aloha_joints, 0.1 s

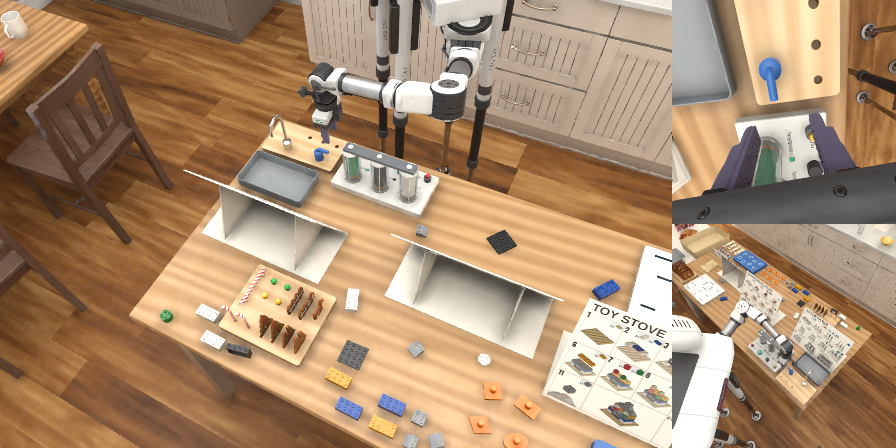R joints 23 108 91 112 74 82 -9, 319 -449 988, 0 0 -100, -83 56 1, 50. Torso joints 661. Base. Camera 1521 -589 2249, -56 6 -82, 21 97 -8
[0.402, 1.879, 1.593, 1.952, 1.286, 1.439, -0.163, 0.45, 0.661, 0.000, 0.000, 0.000]

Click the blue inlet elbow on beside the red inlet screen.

[0.492, 1.888, 1.653, 1.860, 1.281, 1.406, -0.469, 0.45, 0.661, 0.000, 0.000, 0.000]
